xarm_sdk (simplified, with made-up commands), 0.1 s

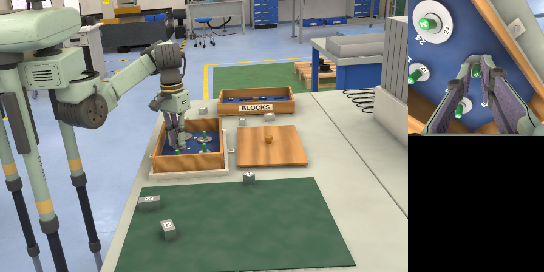R 513 -58 902, 1 0 -100, -76 64 -1, 15. Base. Camera 654 -1160 1357, -5 92 -38, 100 3 -8
arm.set_servo_cartesian([513.1, -58.3, 902.0, -179.5, 0.4, -130.2])
arm.set_gripper_position(108)
base.move(0.0, 0.0, 0.0)

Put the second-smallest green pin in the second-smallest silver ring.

arm.set_servo_cartesian([513.0, -58.3, 901.8, -179.5, 0.4, -130.2])
arm.set_gripper_position(173)
base.move(0.1, 0.0, 0.0)
